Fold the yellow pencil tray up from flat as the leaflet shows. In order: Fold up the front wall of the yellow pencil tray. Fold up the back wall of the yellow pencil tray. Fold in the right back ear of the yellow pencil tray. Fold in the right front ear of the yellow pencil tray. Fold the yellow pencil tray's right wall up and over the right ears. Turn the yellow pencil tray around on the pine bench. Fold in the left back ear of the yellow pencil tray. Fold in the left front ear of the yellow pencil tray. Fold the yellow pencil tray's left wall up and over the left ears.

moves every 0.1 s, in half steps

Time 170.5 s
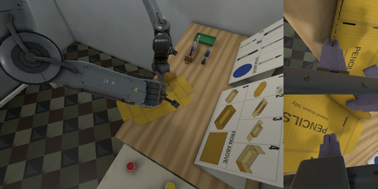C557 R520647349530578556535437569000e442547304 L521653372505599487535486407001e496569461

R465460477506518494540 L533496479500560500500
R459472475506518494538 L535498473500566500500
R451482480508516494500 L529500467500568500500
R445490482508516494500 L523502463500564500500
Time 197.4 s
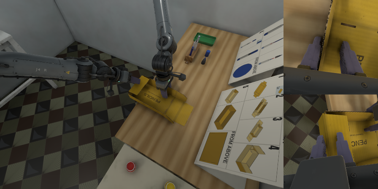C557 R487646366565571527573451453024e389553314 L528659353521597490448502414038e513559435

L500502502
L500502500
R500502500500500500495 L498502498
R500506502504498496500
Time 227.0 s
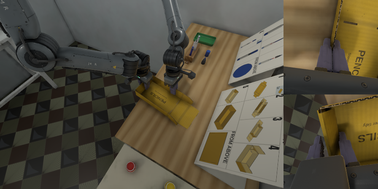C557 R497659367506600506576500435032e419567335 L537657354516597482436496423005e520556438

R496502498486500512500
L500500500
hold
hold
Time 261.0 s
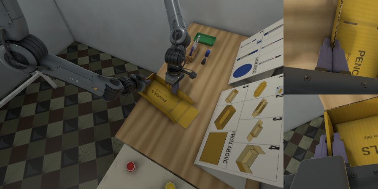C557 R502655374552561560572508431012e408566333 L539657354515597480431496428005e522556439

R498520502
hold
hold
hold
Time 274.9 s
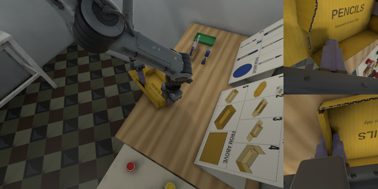C557 R528659340500600500443500582011e472542324 L495655370525577441529436429000e479568480

hold
hold
hold
L498500502
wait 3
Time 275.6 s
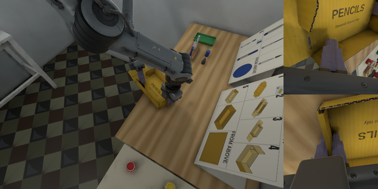C557 R528659340500600500443500582011e472542324 L495655370525577441529436429000e479568480

L502462504494500500500
L506428512490500500500
L501438540488500502500
L492462564488500502540
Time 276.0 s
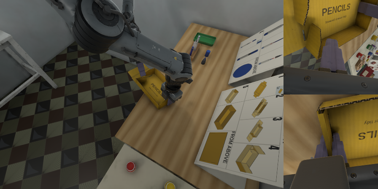C557 R528659339500600500443500582011e472542324 L495643376524572435530431434000e480566490

L483486581488500500540
L479504583488500500540
L471518581488498500540
L465526577486498500540
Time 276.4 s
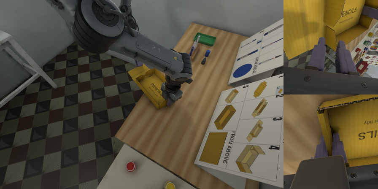C557 R528659339500600500443500582011e472542324 L491643391524567430530426440023e480559506

L458534571486500500529
L458540567488500500500
L456544564488500500500
L458548559488500500500
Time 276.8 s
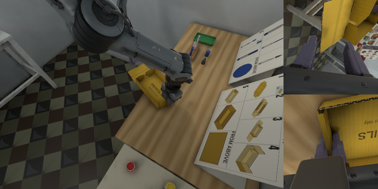C557 R528659340500600500443500582011e472542324 L480653408524559423531420449052e476555511

L468562545488498500500
L481574529490498500500
L496582504494500500500
L508580490
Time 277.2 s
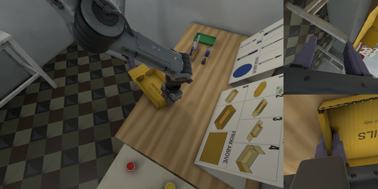C557 R528659340500600500443500582011e472542324 L477670413525553419531417454052e471561501

L517548471
L525510465
L519464477
L508430492
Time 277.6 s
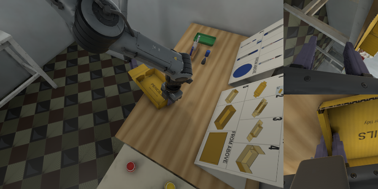C557 R528659339500600500443500582011e472542324 L482668407525554419531417454052e473563496

L506414492500502502500
L515412477
L527418461498502502500
L534428449498504502500
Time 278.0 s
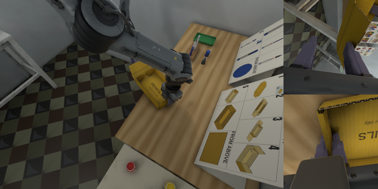C557 R528659339500600500443500582011e472542324 L485651402523554419532417453052e478557508

L542446439
L542466439498504502500
L538482443
L534494451502502504500
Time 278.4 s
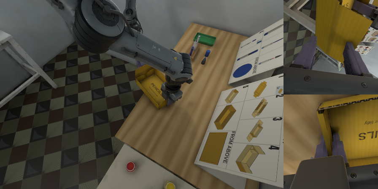C557 R528659339500600500443500582011e472542324 L495643387520554418532418453052e485559505

L527504459508504508500
L525510467512504512500
R496504500 L513514484517502515500
L504516498519502515500
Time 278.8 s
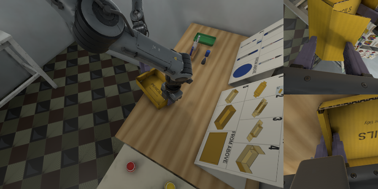C557 R528659339500600500443500582011e472542324 L499645382513562423537425446052e490561500

L500512502512502510500
hold
hold
L498502502500500500481
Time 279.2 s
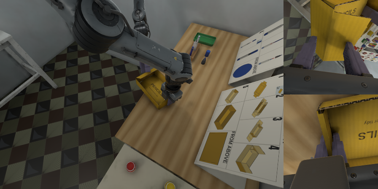C557 R528659339500600500443500582011e472542324 L499646382510567426540429441053e492561499

hold
hold
hold
hold
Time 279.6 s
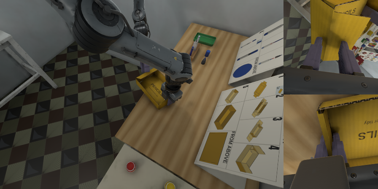C557 R528659339500600500443500582011e472542324 L499646382510566426539429442034e491561499

hold
L498502500
L496510498498504504500
L494518496494508508500
L494520496494510510500
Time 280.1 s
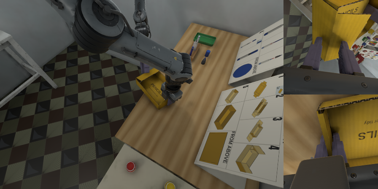C557 R528659339500600500443500582011e472542324 L498648382506565424540429442034e493562498

L492518498496512510500
hold
L498504500
hold
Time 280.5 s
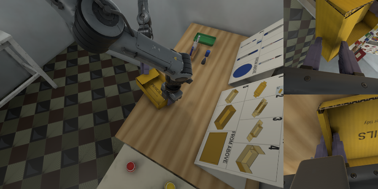C557 R528659339500600500443500582011e472542324 L498650381499564423540429441034e495562497

hold
L498508498498506506500
L498514498498512512497
L498514498509512520507
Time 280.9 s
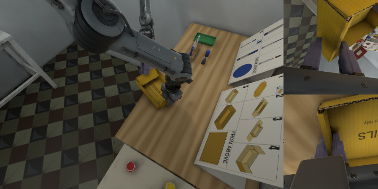C557 R528659339500600500443500582011e472542324 L498651381493562422540430441034e498562496

L496512498519510527504
L496510494523510529500
L494508496523510531490
L494506496523508531493
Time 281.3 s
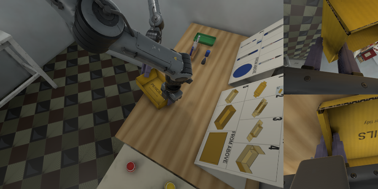C557 R528659339500600500443500582011e472542324 L497653380474570433548450428027e506562489

L492506498521508531494
L492508496521506531500
L490508496521506531496
L492504496519504531500
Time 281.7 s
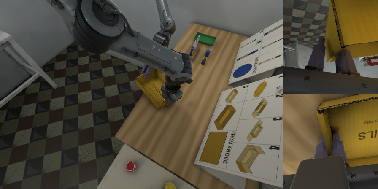C557 R528659339500600500443500582011e472542324 L496654380454571447554475420024e512563477

L494502498519502531490
L492502500521502531500
L490502502519502529494
L488504504515502526500
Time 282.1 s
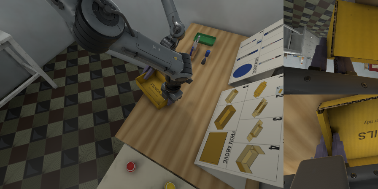C557 R528659339500600500443500582011e472542324 L496654379438565456557498418017e517562463

L488504504511502520491
L488506502508504512500
hold
hold
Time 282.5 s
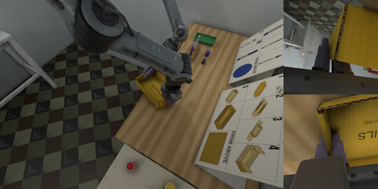C557 R528659339500600500443500582011e472542324 L495653380432561459557508418011e518561457

hold
L494506498500502502506
hold
hold
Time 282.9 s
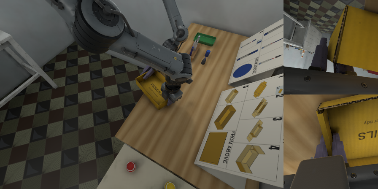C557 R528659339500600500443500582011e472542324 L494654380432561460556508418017e519561457

hold
L500500498
L496502496498500500500
L490506494498498498500
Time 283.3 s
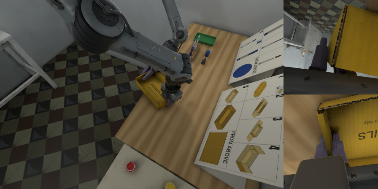C557 R528659339500600500443500582011e472542324 L494655379432561459556508418017e518561455

L492512496498498498500
L496514500
L498514502
L496516504
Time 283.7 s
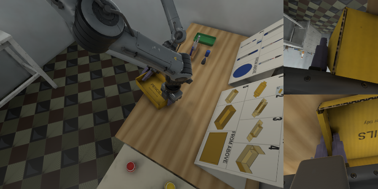C557 R528659339500600500443500582011e472542324 L493656378433562459557506418017e517561455

L496516504
L496512504
L496504504
L494498502496500508507
